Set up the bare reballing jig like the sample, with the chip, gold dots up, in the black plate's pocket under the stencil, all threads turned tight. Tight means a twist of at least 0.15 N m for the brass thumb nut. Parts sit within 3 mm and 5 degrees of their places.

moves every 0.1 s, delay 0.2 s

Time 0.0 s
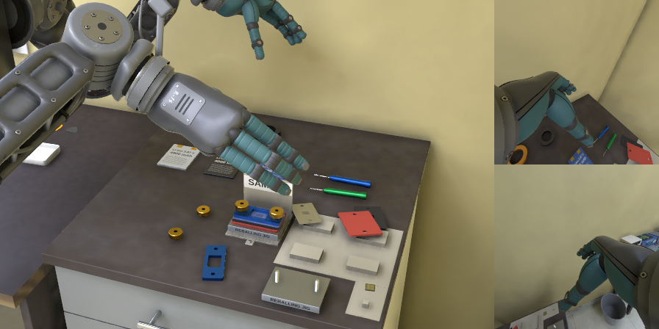C533 R500607420561572533556490418096t515488623i521606624m504606625r487607622e405598353 L511629554551573454432502427096t515512623i521394624m504394625r487393622e412659591

hold
R500498500 L500498500
R500492500e500492500 L500492500e500492500
R500484500e500483500 L500484500e499483500
R500476500e500477500 L500476500e500477500
R500472500e501475501 L500472500e504475501
R500473500e501475501 L500473500e504475501
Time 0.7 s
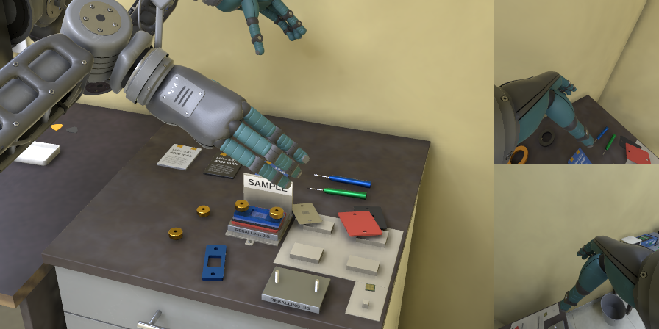C533 R500604420561572533556490418096t515488623i521606624m504606625r487607622e405595353 L511626554551573454432502427096t515512623i521394624m504394625r487393622e413656592

R500475500e500476500 L501475500e502477501
R500479500e500478500 L500479500e499478500
R500478500e500478500 L500478500e500478500
R500478500e500478500 L500478500e500478500
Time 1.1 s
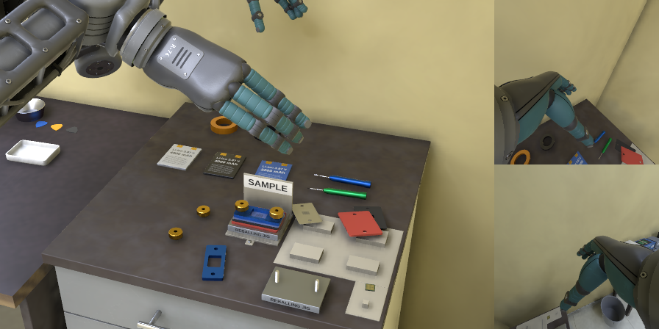C533 R500593420561572533556490418096t515488623i521606624m504606625r487607622e405585353 L511615554551573455432502427096t515512623i521394624m504394625r487393622e414646592

R500478500e500478500 L500478500e500479500
R500482500e500480500 L500483500e496481499
R500490500e499486499 L500490500e493485498
hold
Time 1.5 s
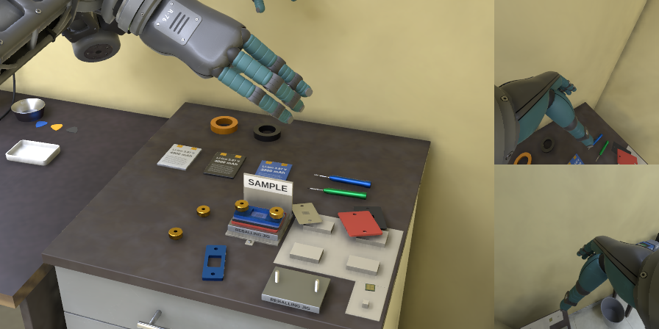C533 R500584420561572533556490418096t515488623i521606624m504606625r487607622e405576353 L511606554551573455432502427096t515512623i521394624m504394625r487393622e414637592

hold
hold
hold
hold
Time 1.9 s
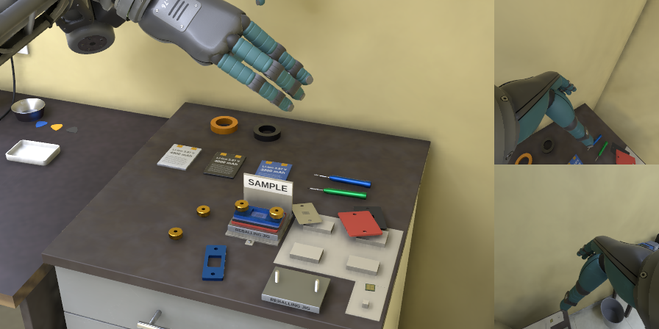C533 R500581420561572533556490418096t515488623i521606624m504606625r487607622e405572353 L511604554551573454432502427096t515512623i521394624m504394625r487393622e412633591

B500499496
B500496483
B500491466
B500487449
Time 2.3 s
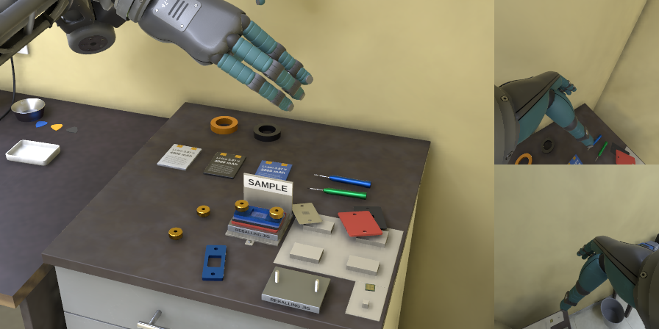C533 R500581419561572533556490418096t515488623i521606624m504606625r487607622e405572353 L511603554551573454432502427096t515512623i521394624m504394625r487393622e413633591

B501484437
B502482430
B503482431
B503484437
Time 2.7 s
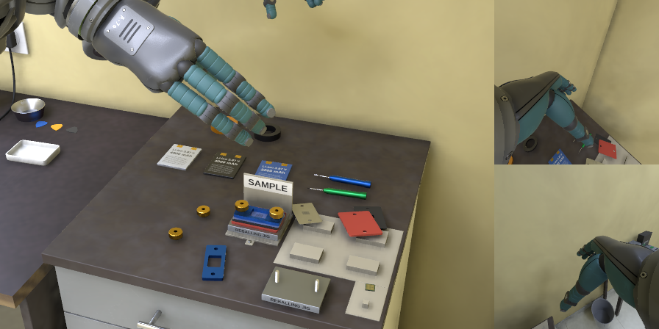C533 R489581399565572525545490411096t515488623i521606624m504606625r487607622e386572345 L517603531544573448423502436096t515512623i521394624m504394625r487393622e425633581

B503488449
B502492465
B501497484
hold
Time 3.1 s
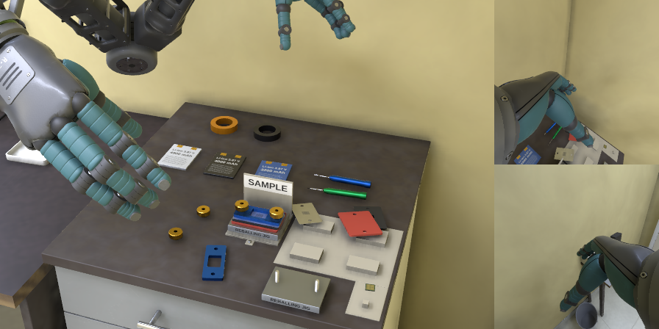C533 R471581372568572513528490405096t515488623i521606624m504606625r487607622e360572338 L522604496534573441413502451096t515512623i521394624m504394625r487393622e440633563

hold
hold
hold
hold
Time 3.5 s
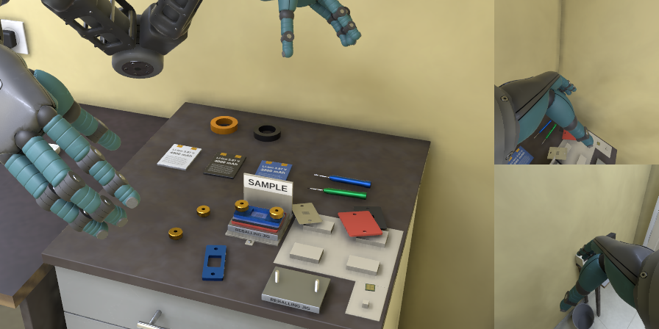C533 R468581369568572511526490404096t515488623i521606624m504606625r487607622e356572337 L523603492533573440411502454096t515512623i521394624m504394625r487393622e443633560

hold
hold
Li499500500m500505500r500501500
Li497500500m500529496r500518501
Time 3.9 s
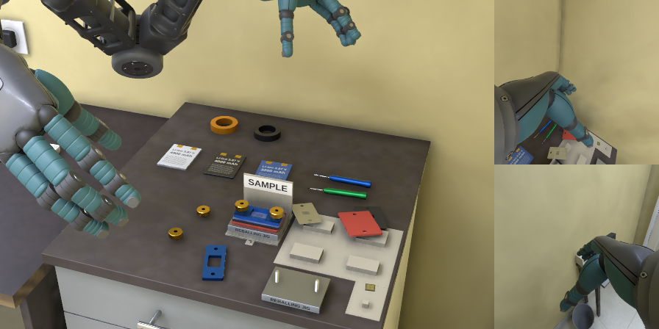C533 R468581369568572511526490404096t515488623i521606624m504606625r487607622e356572337 L523603492533573440411502454096t515512623i521394624m504394625r487393622e442633560

Li495500500m501554477r501547490
Li495500500m502554460r502563461
Lm502533455r502546449
Lm501511470r502520455
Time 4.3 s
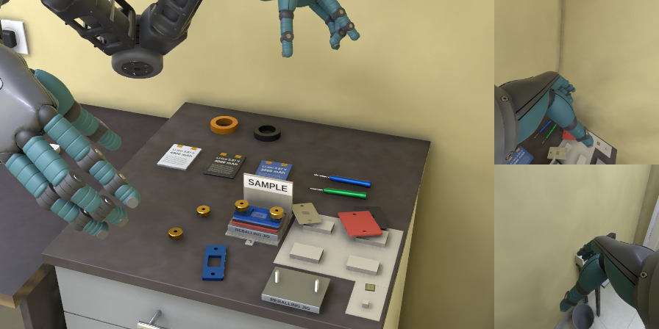C533 R468581369568572511526490404096t515488623i521606624m504606625r487607622e356572337 L523603492533573440411502454082t515512623i517395624m505436614r488426619e442633560

hold
Lm500501496
hold
Lt500498501i500503501
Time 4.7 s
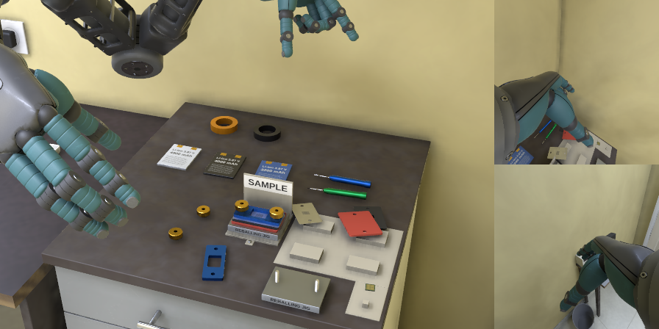C533 R468581369568572511526490404096t515488623i521606624m504606625r487607622e356572337 L523603492533573440411502454072t515512623i515395624m506456575r490460567e442633560

L503506500504505500500t500496501
L506514499510512501500
L510524498517519499500
L513531497522525497500
L514537496523529495500
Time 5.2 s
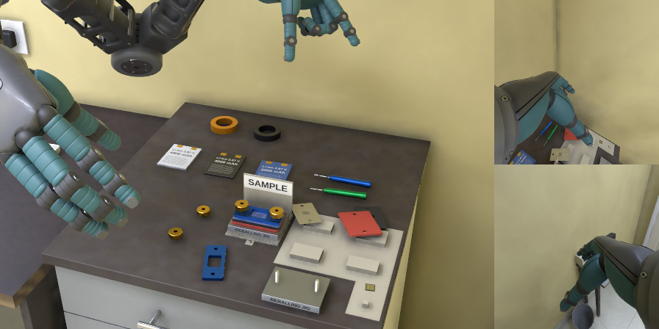C533 R468581369568572511526490404096t515488623i521606624m504606625r487607622e356572337 L524606492528577442408504461068t515510624i515397625m506457574r490460566e442632561

L514539497521531493500
L513540497518533492500
L513540497515535493500
L513540498513536494500
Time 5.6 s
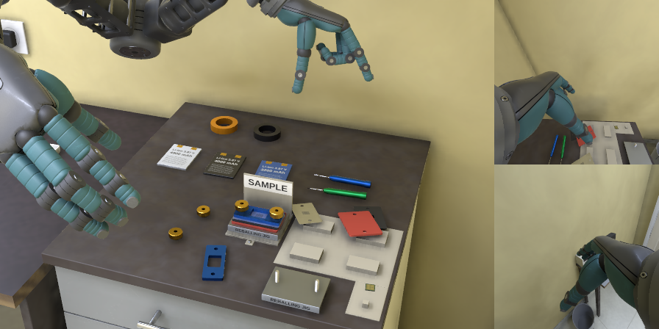C533 R468581369568572511526490404096t515488623i521606624m504606625r487607622e356572337 L529621491515591460401517501066t515508624i515397625m506457574r490460566e441626568

L514541498512536495500
L513543497510536496500
L513543497508537497500
L513543498506537500500
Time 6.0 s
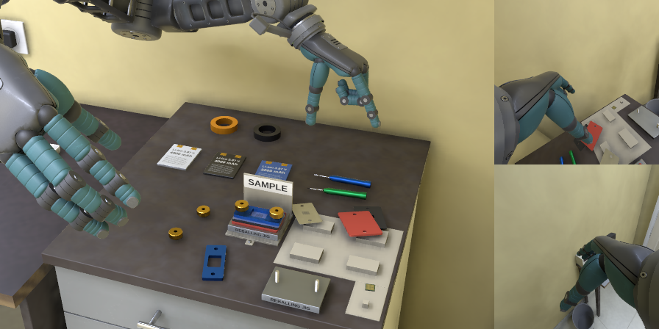C533 R468581369568572511526490404096t515488623i521606624m504606625r487607622e356572337 L533638490506596473417520552066t515508624i515397625m506457574r490460566e444619573

L513544498505536502500
L512545498503534504500
L511547498501531504500
L508542498500524503500
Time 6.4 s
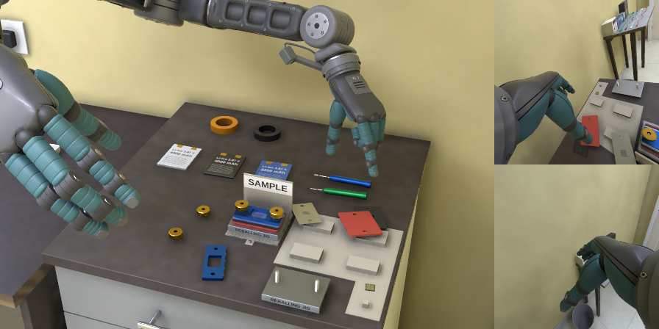C533 R468581369568572511525490404096t515488623i521606624m504606625r487607622e356572337 L539656490495598482454514587066t515508624i515397625m506457574r490460566e457612570

L505534498500515502500
L502521499500507501500
hold
hold
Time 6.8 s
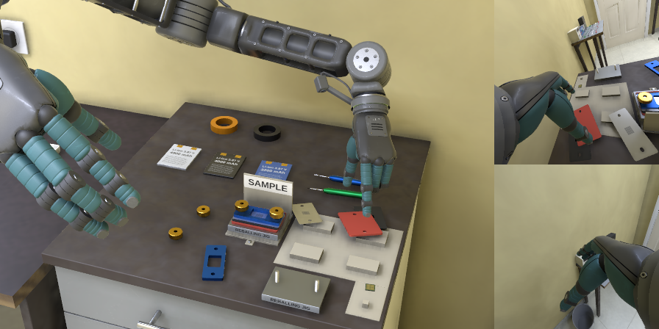C533 R468581369568572511525490404096t515488623i521606624m504606625r487607622e356572337 L542673489485598486485512598066t515508624i515397625m506457574r490460566e468617556

L500500501501500499500
hold
L500500500
hold
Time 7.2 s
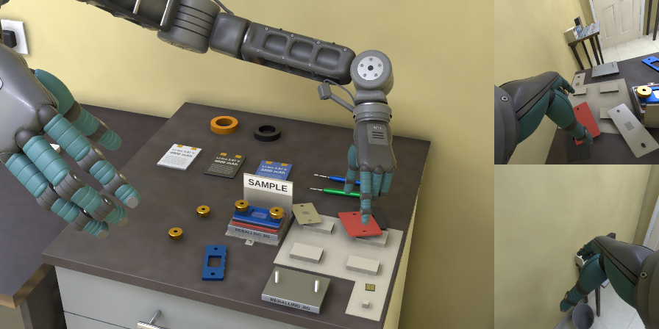C533 R468581369568572511526490404096t515488623i521606624m504606625r487607622e356572337 L542675489485598487487512599066t515508624i515397625m506457574r490460566e468618554

hold
L500506501
L500513501
L500519501500500501500
L500521501
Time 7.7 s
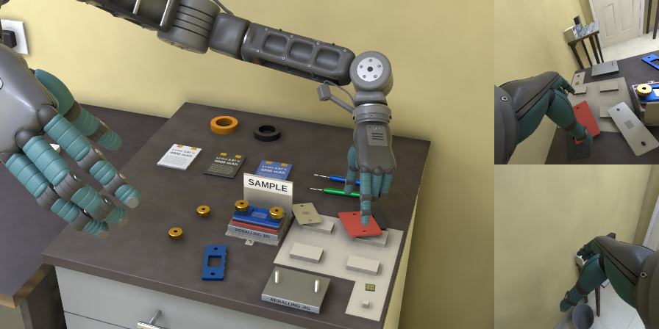C533 R468581369568572511526490404096t515488623i521606624m504606625r487607622e356572337 L542677490486598487488511599066t515508624i515397625m506457574r490460566e468619554

L500518500
L500513499
L500507499
hold
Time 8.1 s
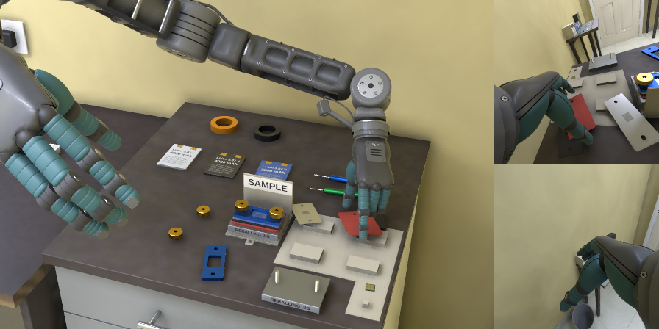C533 R468581369568572511526490404096t515488623i521606624m504606625r487607622e356572337 L542684490485598487487511599066t515508624i515397625m506457574r490460566e468621551

hold
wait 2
Lt500494501i500507501
Li500508501
Lt500494500
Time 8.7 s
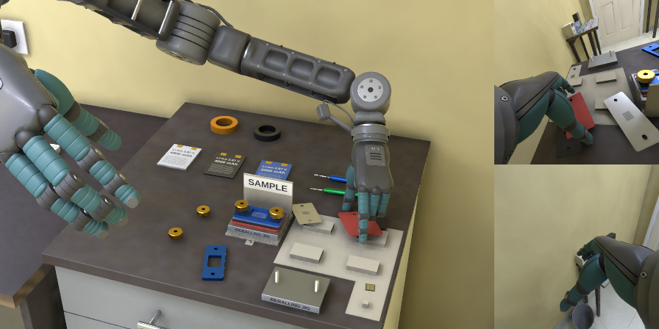C533 R468581369568572511526490404096t515488623i521606624m504606625r487607622e356572337 L542685490485598487487511599066t515508624i515398625m506457574r490460566e468622550

Lt500496500i500504500
hold
Lt500487501i500514501m500500499r500500499
Lt501471501i501529500m500500497r500500497
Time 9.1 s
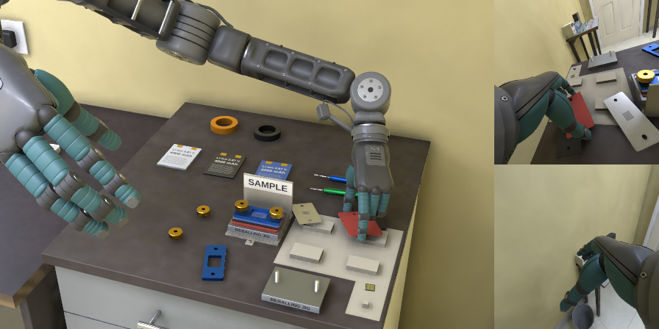C533 R468581369568572511526490404096t515488623i521606624m504606625r487607622e356572337 L542685490485598487487511599056t515502624i515405626m506457574r490460566e468622550

Lt502461498i503539497
Lt502464498i503534497m500500497r500500497
L499501500t500469495i502526495m500500497r500500497
L498499500t500477498i500515498m500500497r500500497
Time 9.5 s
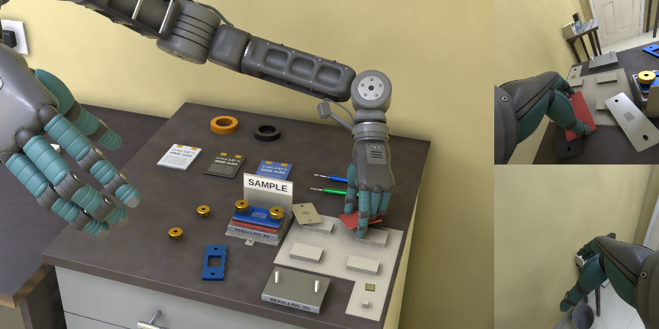C533 R468581369568572511526490404096t515488623i521606624m504606625r487607622e356572337 L542684490485598487487511599042t516495626i516419626m506457572r490460564e468622550

L499496501t500485499i499505500m500500497r500500497
L500493501t501491500i499497501m500500497r500500497
L500491500t500498500i500496501m500500497
L499490500t499493499i500507499m500500497r500499498
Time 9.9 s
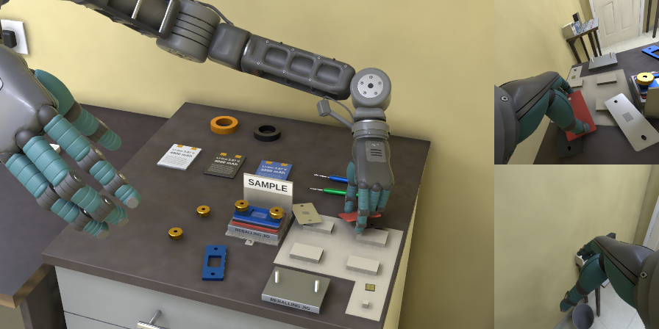C533 R468581369568572511526490404096t515488623i521606624m504606625r487607622e356572337 L542683490485598487487511599033t516488625i516423626m506457568r490460560e468621551

L500489501t499504499i500496499m500500506r500501506
L500491501t499512499i499487499m500499508r500501506
L500495501r500501506
Li500490500m500499504r500499503
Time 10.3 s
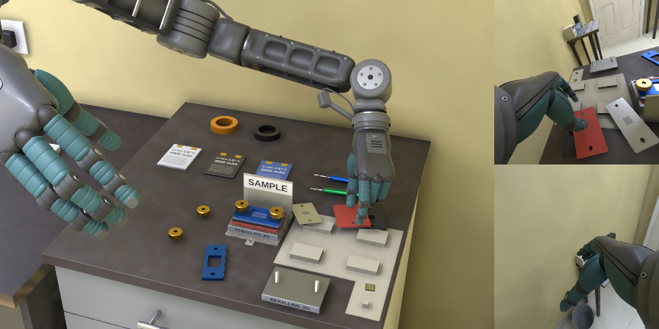C533 R468581369568572511526490404096t515488623i521606624m504606625r487607622e356572337 L542679490485598487487511599031t515485625i515422626m506457568r490460561e468620552

Lt500504500r500499502
Li500499500
Lt500503500i500497500
Lt500507500i500492500
Lt500511499i500489499
Lt500511498i500490498
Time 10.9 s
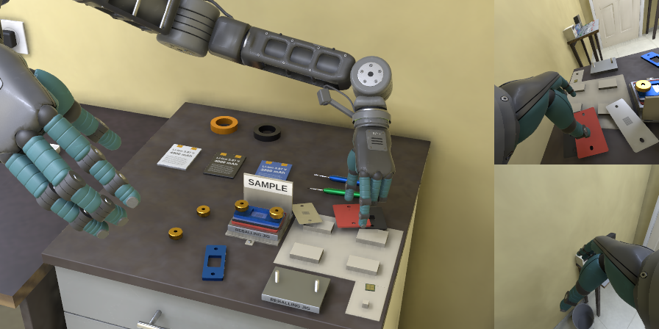C533 R468581369568572511526490404096t515488623i521606624m504606625r487607622e356572337 L542678490485598487487511599052t515499625i515407625m506456574r490460566e468620553

hold
hold
hold
hold
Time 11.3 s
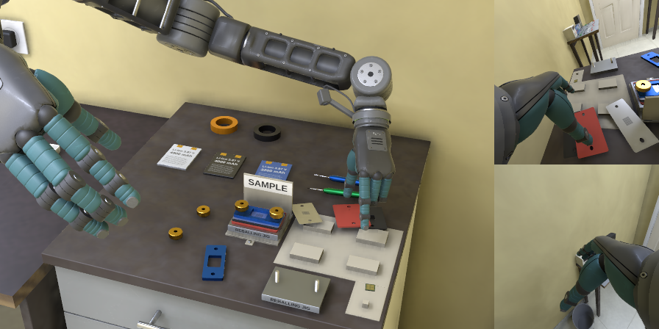C533 R468581369568572511526490404096t515488623i521606624m504606625r487607622e356572337 L542678490485598487487511599070t515511623i515395624m506456574r490460566e468620553

hold
L500499502501488499500t500485502i500510502
L499498504501476498500t500482498i500511502
L497499508501466498500t500483496i500512501
L498499508500460499500t500490493i500511494
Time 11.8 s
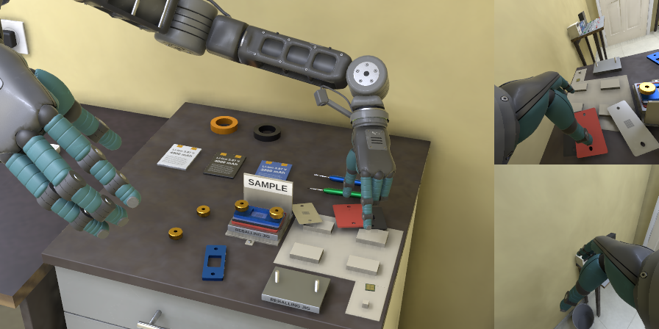C533 R468581369568572511526490404096t515488623i521606624m504606625r487607622e356572337 L542678490486598487482511598069t515510623i515396624m506456574r490460566e467620555

L498499506498458500500i500510491e469500525
L498499505496459502500t500498496i500505493e463522508
L498501506496458504500t500496498i500502501e462535494
L499502508495455507500t501500499i500500499e465537484
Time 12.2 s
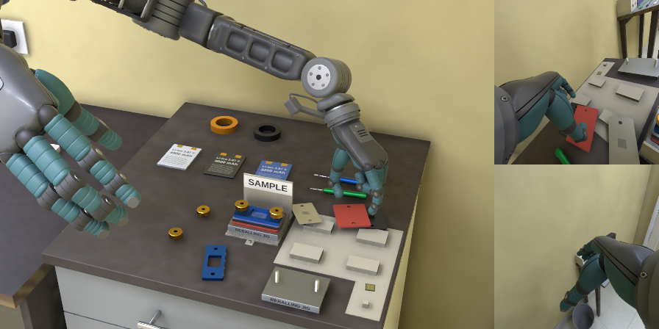C533 R468581369568572511526490404096t515488623i521606624m504606625r487607622e356572337 L542678493495598482436511576041t515491618i515414621m506456574r490460566e455617568

L500502509494455508500t499501500i500501498e469537477
L500504507495463507500t500502499e477532475
L499505504497473505500e486523479
L500503502498486503500e494511488
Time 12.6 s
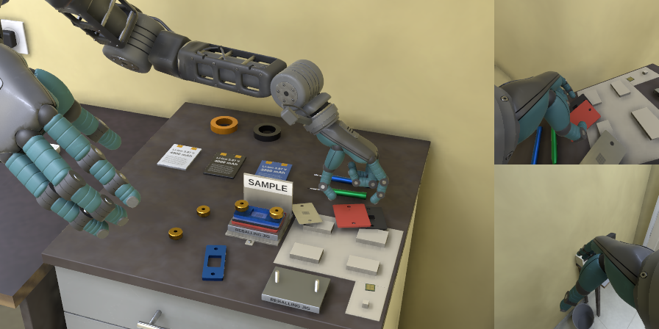C533 R468581369568572511526490404096t515488623i521606624m504606625r487607622e356572337 L541678496501596473402506518039t515490616i515416617m506456574r490460566e440631563

hold
hold
hold
hold
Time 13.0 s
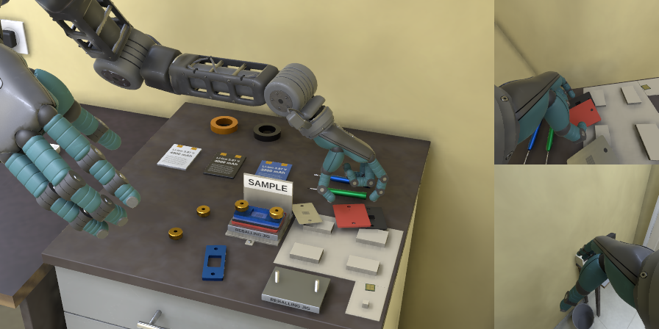C533 R468581369568572511526490404096t515488623i521606624m504606625r487607622e356572337 L541679497503596471400503500040t515491615i515416617m506456574r490460566e436637557

hold
hold
L500506500
L500512500501500500500
L500518499
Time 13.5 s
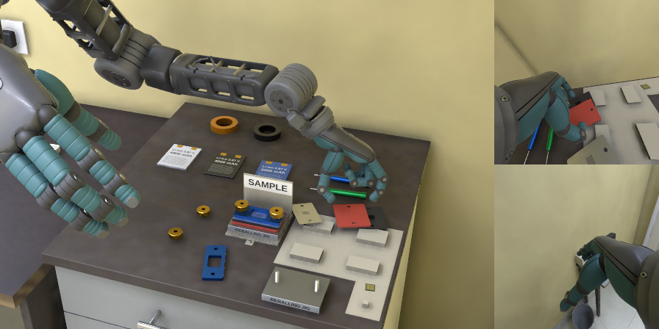C533 R468581369568572511526490404096t515488623i521606624m504606625r487607622e356572337 L541679497502596471400503500040t515491615i515416617m506456574r490460566e437637557

L501519499
L501517499
L500512499
L500507499
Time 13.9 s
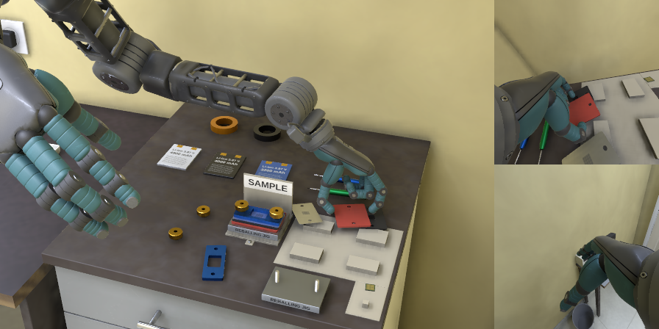C533 R468581369568572511526490404096t515488623i521606624m504606625r487607622e356572337 L541686496502596472400503500040t515491615i515416617m506456574r490460566e436639556

hold
Lt500500501
hold
Lt500497497i501504493
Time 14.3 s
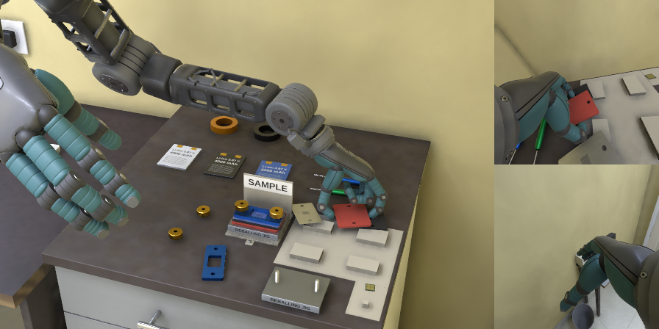C533 R468581369568572511526490404096t515488623i521606624m504606625r487607622e356572337 L542688496502596471400502500040t515491615i515416617m506456574r490460566e436639555

Lt500496498i500502500
L499502500t500494499i500504500m500500498r500500498
Lt500495499i500504501m500500497r500500497
Lt500495499i501506498
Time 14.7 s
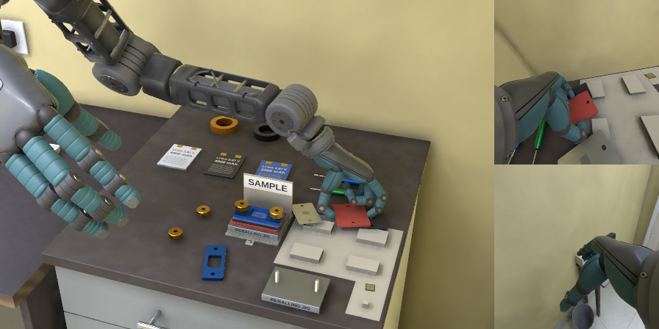C533 R468581369568572511526490404096t515488623i521606624m504606625r487607622e356572337 L541689496502596472400502500036t515488613i515418614m506456574r490460566e436639555

L500499500t500495499i501507498m500500497r500500497
L500496501t500494500m500500497r500500497
L500493501t500493499i501507499m500500497
L500491501t500493499m500500497r500500497
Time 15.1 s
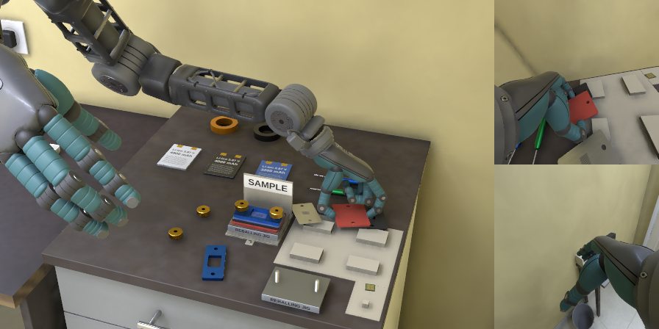C533 R468581369568572511526490404096t515488623i521606624m504606625r487607622e356572337 L541688496502596472400503500034t515487613i515420614m506456571r490460562e436639555

L500489500m500500497
L500489500m500500497r500499497
L500490501i500505499m500500497
L500491501m500500497
